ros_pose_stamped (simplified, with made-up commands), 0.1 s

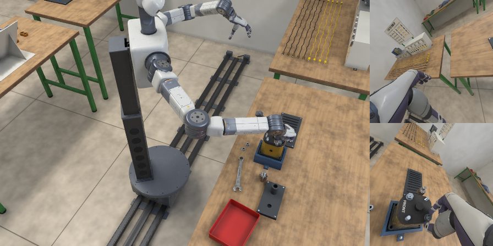R 582 -531 181, -1 0 -100, 89 45 -1, 10, tips 16 29 124, 15 65 125, 7 45 63, -10 43 56, -22 42 51. L 590 205 298, 0 0 -100, -100 0 0, 96, tips 15 12 123, 21 -106 124, 4 -106 125, -13 -107 122, -28 -104 102. Base. Camera 9 -1438 1372, 9 68 -73, 99 -17 -3
right_pose: {position: {x: 0.5824, y: -0.5309, z: 0.1811}, orientation: {x: -0.522, y: -0.853, z: 0.004, w: 0.002}}
right_gripper: {position: 0.0104}
right_thumb: {thumb_x: 0.0163, thumb_y: 0.0292, thumb_z: 0.1242}
right_index: {index_x: 0.0154, index_y: 0.0646, index_z: 0.1254}
right_middle: {middle_x: 0.0068, middle_y: 0.0447, middle_z: 0.0628}
right_ring: {ring_x: -0.0099, ring_y: 0.0427, ring_z: 0.0559}
right_little: {little_x: -0.0220, little_y: 0.0421, little_z: 0.0506}
left_pose: {position: {x: 0.5895, y: 0.2050, z: 0.2981}, orientation: {x: 0.707, y: -0.707, z: 0.001, w: 0.000}}
left_gripper: {position: 0.0960}
left_thumb: {thumb_x: 0.0150, thumb_y: 0.0120, thumb_z: 0.1231}
left_index: {index_x: 0.0211, index_y: -0.1056, index_z: 0.1242}
left_middle: {middle_x: 0.0040, middle_y: -0.1062, middle_z: 0.1253}
left_ring: {ring_x: -0.0126, ring_y: -0.1069, ring_z: 0.1215}
left_little: {little_x: -0.0282, little_y: -0.1044, little_z: 0.1022}
base: {forward: 0.0000, left: 0.0000, turn_left: 0.000}

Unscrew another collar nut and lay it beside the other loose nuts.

right_pose: {position: {x: 0.5836, y: -0.5301, z: 0.1809}, orientation: {x: -0.670, y: -0.743, z: 0.000, w: 0.001}}
right_gripper: {position: 0.0105}
right_thumb: {thumb_x: 0.0162, thumb_y: 0.0294, thumb_z: 0.1242}
right_index: {index_x: 0.0150, index_y: 0.0645, index_z: 0.1254}
right_middle: {middle_x: 0.0068, middle_y: 0.0443, middle_z: 0.0652}
right_ring: {ring_x: -0.0099, ring_y: 0.0428, ring_z: 0.0574}
right_little: {little_x: -0.0218, little_y: 0.0411, little_z: 0.0525}
left_pose: {position: {x: 0.5904, y: 0.2051, z: 0.2976}, orientation: {x: 0.707, y: -0.707, z: 0.000, w: 0.000}}
